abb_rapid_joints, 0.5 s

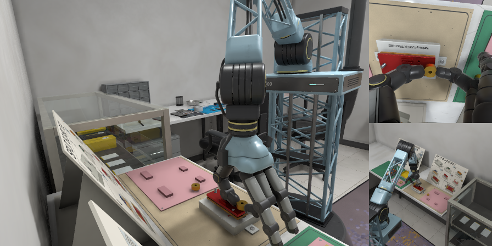R joints -6 56 16 87 -21 39 -51, 783 215 40, 1 0 -100, 13 99 0, 19, tips 0 -23 157, 30 102 173, 0 19 159, -30 107 170. Torso joints 567. Camera 1173 480 357, -64 -73 -24, -74 67 -6
MoveAbsJ [-6.2,56.2,15.7,87.0,-20.8,39.0,-51.4], vmax, fine, tool0;
g_MoveTo 19.0;
Set_thumb [0.0,-22.9,157.4];
Set_index [30.3,101.5,173.4];
Set_middle [0.0,19.4,159.4];
Set_ring [-30.3,106.9,170.5];
Set_torso [566.6];

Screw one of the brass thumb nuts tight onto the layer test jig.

MoveAbsJ [-14.9,55.0,2.3,87.1,-3.1,37.5,-5.9], vmax, fine, tool0;
g_MoveTo 4.0;
Set_thumb [0.0,-18.2,155.3];
Set_index [30.3,96.0,175.6];
Set_middle [0.0,10.2,155.2];
Set_ring [-30.3,100.1,174.3];
